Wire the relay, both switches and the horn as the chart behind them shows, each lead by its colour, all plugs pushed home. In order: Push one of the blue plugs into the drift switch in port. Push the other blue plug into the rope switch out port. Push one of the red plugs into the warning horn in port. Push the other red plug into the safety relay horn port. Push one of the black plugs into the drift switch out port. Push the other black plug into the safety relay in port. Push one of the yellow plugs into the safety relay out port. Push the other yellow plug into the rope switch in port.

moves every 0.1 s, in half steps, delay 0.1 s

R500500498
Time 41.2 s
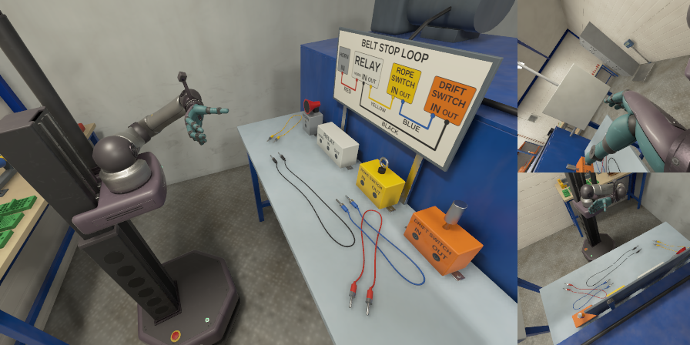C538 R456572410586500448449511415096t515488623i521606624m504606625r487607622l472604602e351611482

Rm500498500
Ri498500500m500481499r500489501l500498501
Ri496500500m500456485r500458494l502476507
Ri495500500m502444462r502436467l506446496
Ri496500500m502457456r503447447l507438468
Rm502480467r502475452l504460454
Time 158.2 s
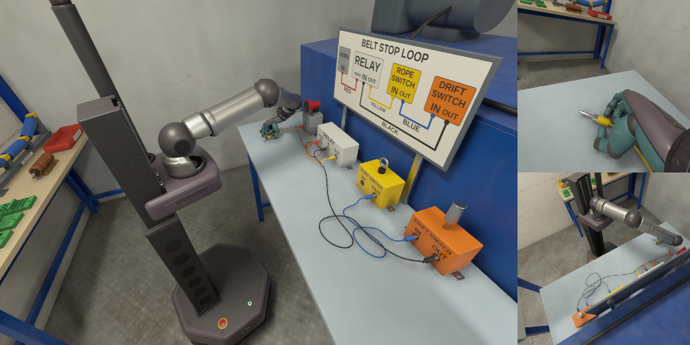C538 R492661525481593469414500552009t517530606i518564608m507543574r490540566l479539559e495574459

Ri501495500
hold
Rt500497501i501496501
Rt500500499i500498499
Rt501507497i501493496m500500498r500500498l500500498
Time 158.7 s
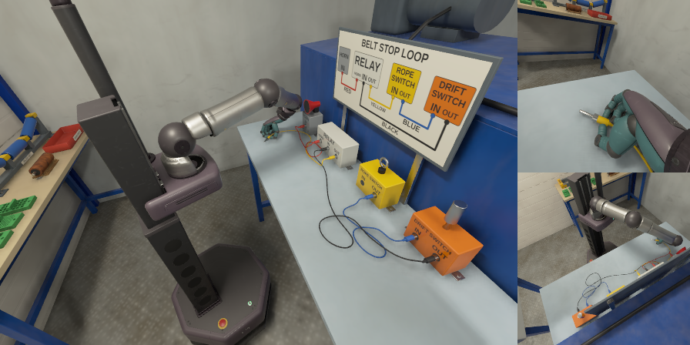C538 R492661526481593469414500552004t518532606i519559608m507543574r490540566l479539559e495574459

R501488496t501515493i502488492m500500497r500500497
R501472496t502515493i503488493m500500497l500500497
R501448494500502500500t501514494i502488494m500500497r500500497
R505436487500510500500t501509497i502491497m500500497r500500497l501500498
R519438463500532500500t501506498i501494498m500500497l501501498
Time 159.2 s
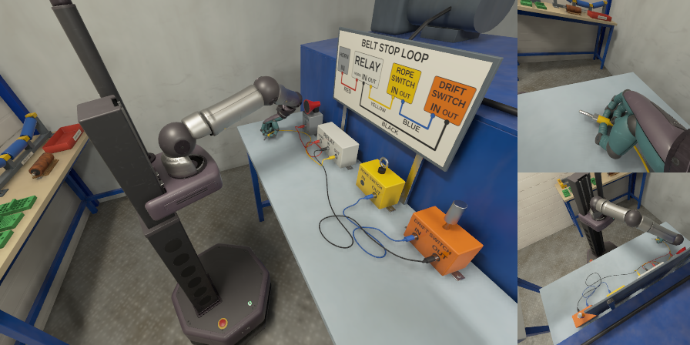C538 R492657525481593469415500552001t518535605i520557607m507543570r490540562l479540556e495572458

R535448435500558500500m500500497r500500497l501501498
R546458409500580502500i499493496m500500497l500500498
R552464396500592502500m500500497r500501497l500500498
R553468392500598502500m500500497l500500498
R553470392498598500500m500501498r500501498l500501498
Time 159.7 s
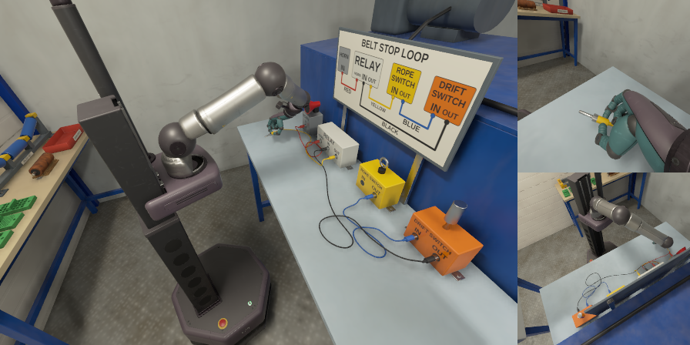C538 R500648512469593480445500584001t518534606i518558608m507543565r490540558l479540553e500556438

R553472390498598500500m500501498
R551474390498598502500t501507496m500501499r499501499l500501499
R551476390500598502500t501509495i502491495m500501499
R551480390500596500500t501511494i502489494r499501499l500501499
R549482391500596500500t501512494i502488493r500501499
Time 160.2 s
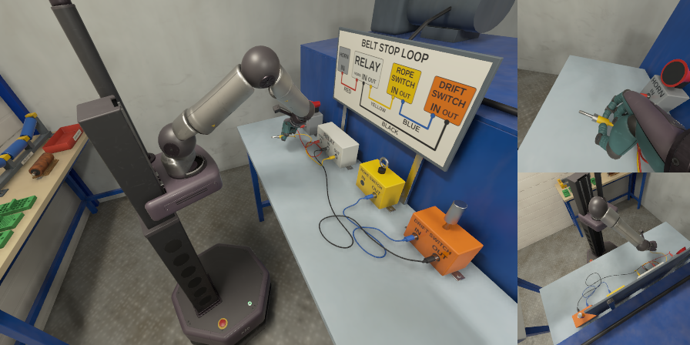C538 R510642491462592503511501599002t518534606i518558608m507545563r490542557l478541551e494539409

R549486391500596500500t502514493i503487492r500502499
R547488393500596500500t502515492i503485491
R547492393500596500500
R544496394500596500500t502516491i503484490
R544498394500598500500
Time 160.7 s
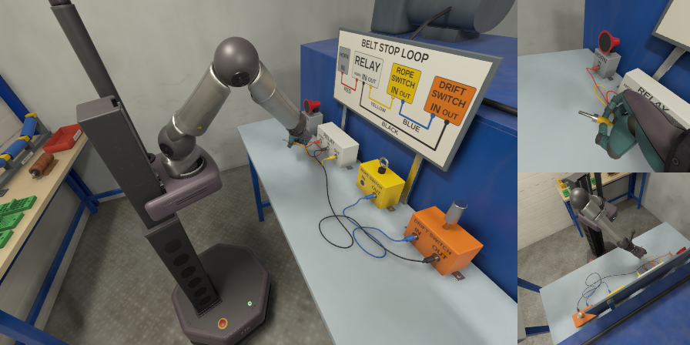C538 R521640470472592527571501571001t518535605i519557607m507545563r490543556l478542551e482529389

R544502394502598500500
R544504394502598500500e467518425
R544508396502596500500e478526433
R544508396500596500500e487526449
R544512398500596500500e499528463
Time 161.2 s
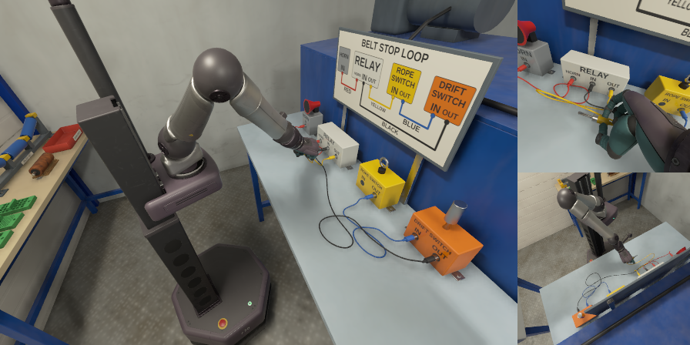C538 R531641450495592540599501510001t517535605i520557607m507545563r490543556l478542551e474531373

R544516398498598500500e512528480
R543520400498598498500
R545522401498598498500
R545524403498596498500
R547524403498596498500e547536521
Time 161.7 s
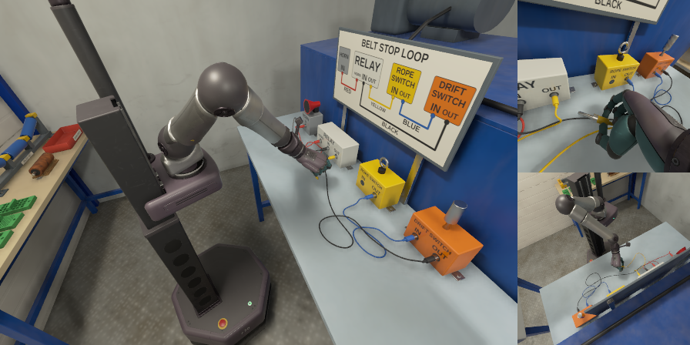C538 R541644429521592534584501446001t517535605i520557607m507545563r490543556l478542551e476536368

R546526405498596498500e551542522
R545526411498594498500e551546522
R539522424498580500500
R529518442498562500500
R519510465500538500500
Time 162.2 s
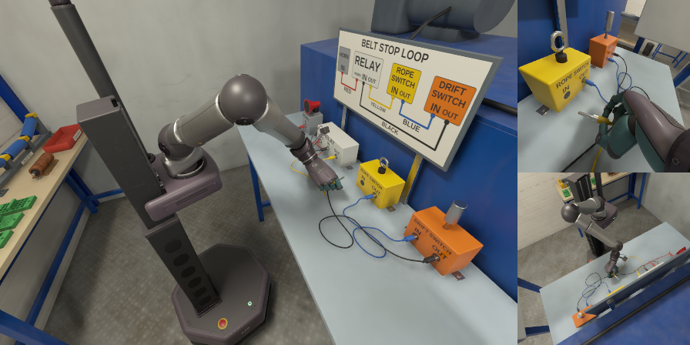C538 R551649410538591515536500407001t517535605i520557607m507545563r490543556l478542551e484544372

Rt503513494i501488493
Rt502508497i500492496m500500499r500500499
Rt502507497
hold
Ri501492496
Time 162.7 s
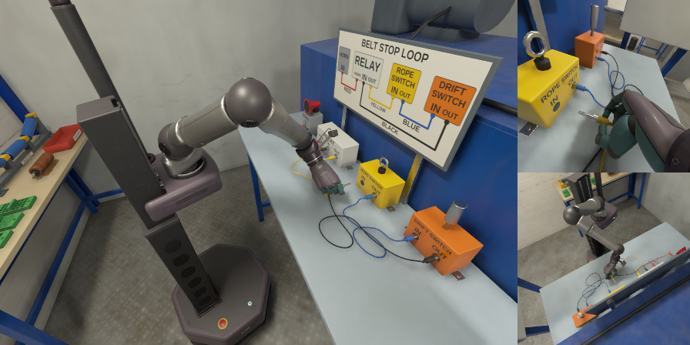C538 R552650407539591510524500403002t518534606i518557608m507545562r490543555l478542551e487546373

hold
hold
R498498502
hold
hold
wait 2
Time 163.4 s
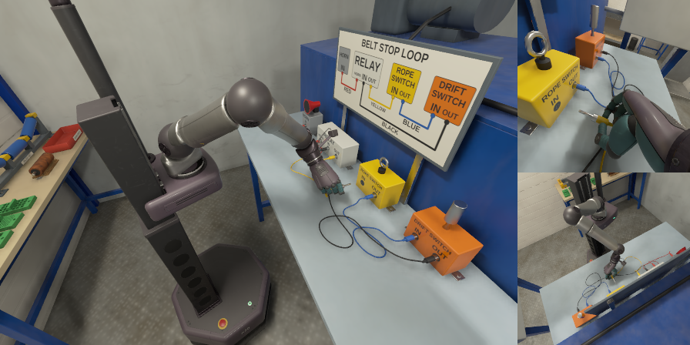C538 R553650407539591510524500403002t519534606i519557608m507545562r490543555l478542551e487546373

hold
R522504504497496504500
R543512510496492509500
R555514512496490511500
R548512513
R539504509499496504500
R531502510e513518507
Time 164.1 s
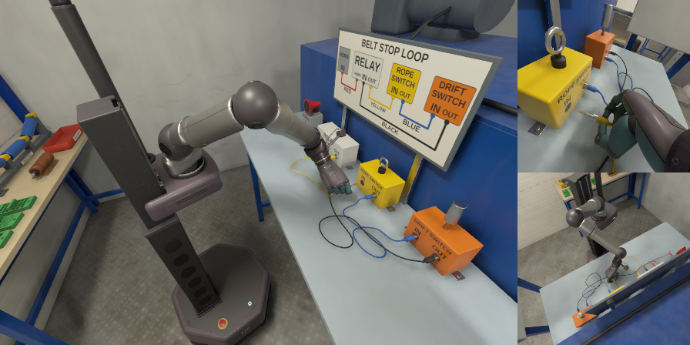C538 R560653409534594510528500404002t519534606i519557608m507545562r490543555l478542551e490549376

R527498507
R525498509
hold
R509498504
hold
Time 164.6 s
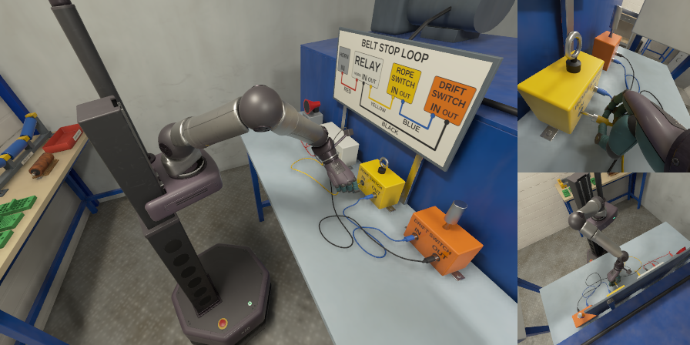C538 R566653411533594510529500404002t519534606i519557608m507545562r490543555l478542551e493552377

hold
R498498500
hold
R502498500t501511495i502489494m500500501r500500501
R509498504t501512494i502489493
R519498508t501513494i502488493
R525498509
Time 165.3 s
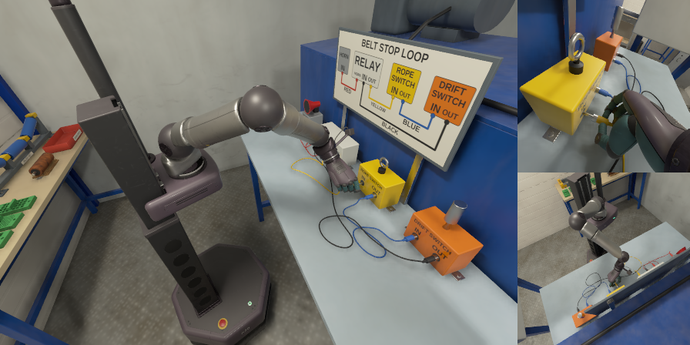C538 R567653411533594510529500404002t518534606i519557608m507545562r490543556l478542551e493553378

R530496512t503514493i503487492
R532496512t503516492i503485491
R532496512t504518490i504483489
R536498513t505520489i504481487
R534498513t506522487i505479485
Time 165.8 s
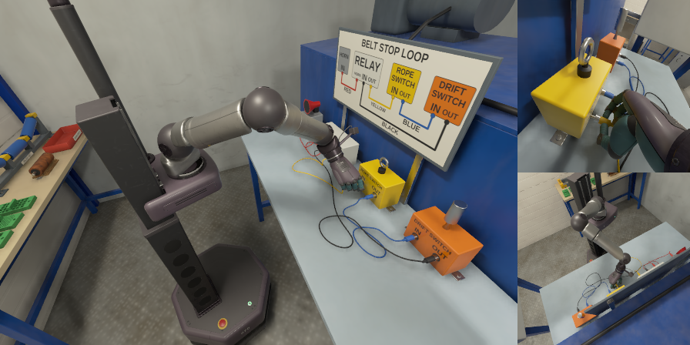C538 R570653412533594510528500404001t515535605i518557608m507545563r490543556l478542551e495554380

Rt506524485i505477483
hold
hold
R506498501t505519490i504482488
R498498500t502507497i502493497
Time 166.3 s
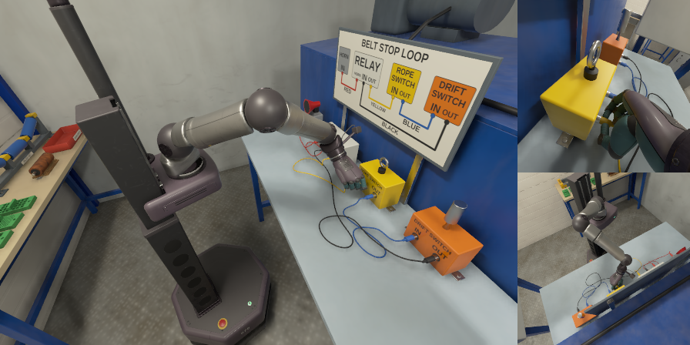C538 R573653413533594510528500404001t514536605i518557608m507545563r490543556l478542551e496555381

R496498499t500499500i500501500
Rt500496501i500503500
Rt500495500i499504499
R496496499t500484500i497518499m500499505r500498503l500498504
R483480495t498480505i496523502m500499506r500499503l500499503
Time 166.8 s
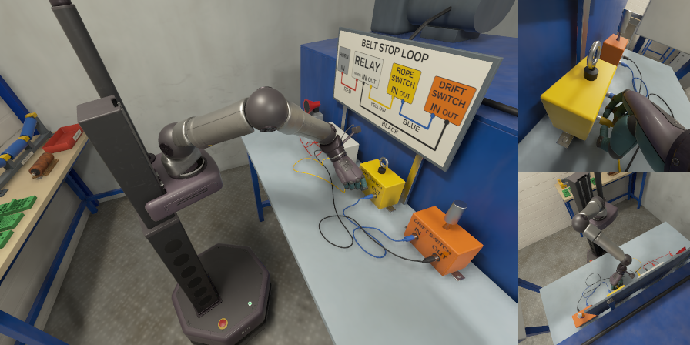C538 R573653413534594510529500404007t514531606i518561608m507545563r490543556l478542551e496555381

R469462490t500487503i497517502m500500506r500498507l501498506e477470481
R450448484500500498500t501492502i499507502m500500506r500500504l500499503e464454473
R432446481501500494500t502498500i500500501m500500505r500500504l500500503e453444467
R411448477504502489500m500499504r500500502l500500502e440436462
R399450473505502485500r500500502e432432461
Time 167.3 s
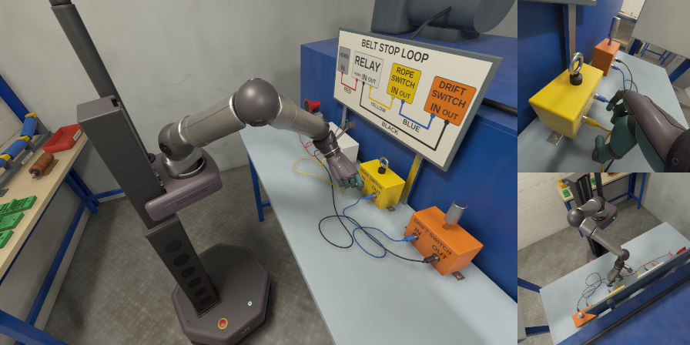C538 R565645411535593510529500404034t515514609i515581610m507544572r490541563l478540557e491548377

R401458473505502485500m500500501r500500502e433438465
R415466478505502487500r500500502l501500501e444450475
R444480485r500499501
Rr500499501
Rl500499501
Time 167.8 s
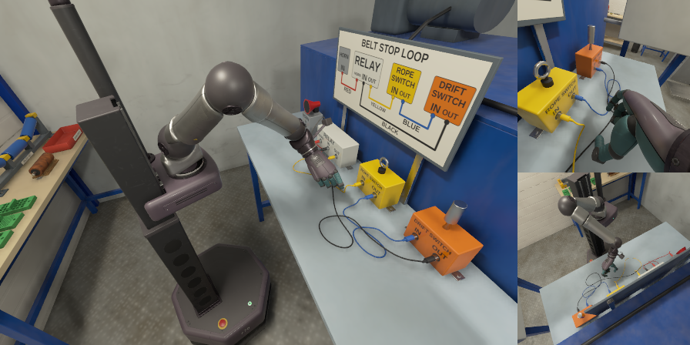C538 R549638406544589513528500404034t515514609i515580610m507544574r490541566l479540559e479537371

hold
hold
hold
hold
hold
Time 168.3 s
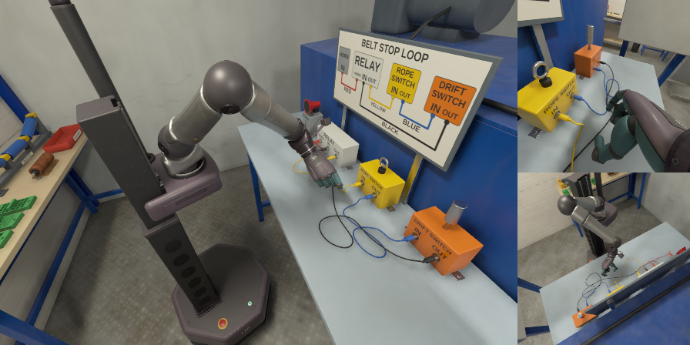C538 R548638406544589513528500404034t515514609i515580610m507544574r490540566l479539560e478536371

hold
hold
hold
hold
hold
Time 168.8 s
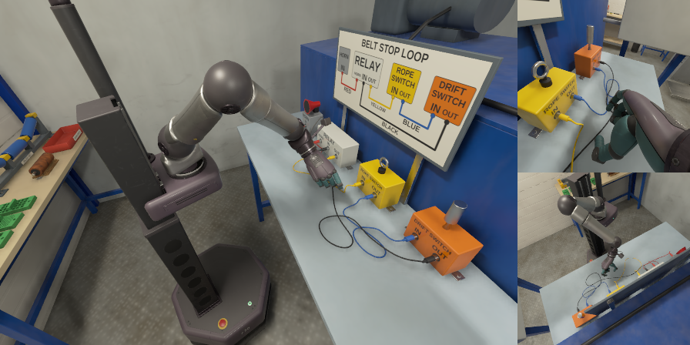C538 R548638406544589513527500404034t515514609i515580610m507544574r490540566l479539560e478536371

done
